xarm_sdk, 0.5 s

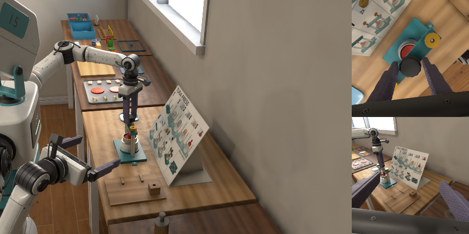R 346 -248 1255, 56 80 -23, 77 -60 -21, 128. L 482 372 1035, 0 0 -100, -55 -83 0, 52. Base. Camera 368 -1322 1926, 16 87 -46, 99 -15 6
right.set_servo_cartesian([346.4, -248.5, 1255.0, -138.3, -72.0, 11.8])
right.set_gripper_position(850)
left.set_servo_cartesian([482.0, 372.5, 1035.0, 179.9, -0.1, -33.5])
left.set_gripper_position(348)
base.move(0.0, 0.0, 0.0)

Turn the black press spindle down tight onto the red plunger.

right.set_servo_cartesian([346.4, -248.6, 1255.1, -138.3, -72.0, 11.8])
left.set_servo_cartesian([482.0, 372.2, 1035.1, 179.8, -0.1, 30.3])
